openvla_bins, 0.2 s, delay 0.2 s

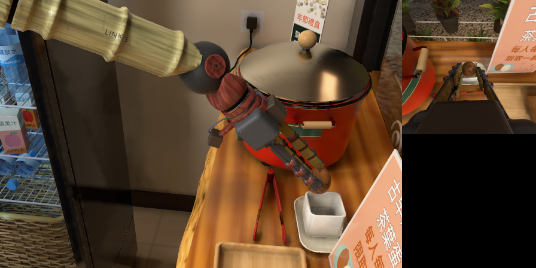R 196 68 796, 69 62 38, -5 57 -82, 36. Camera 649, 0 -82 -57

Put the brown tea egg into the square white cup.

131 136 132 128 128 128 58
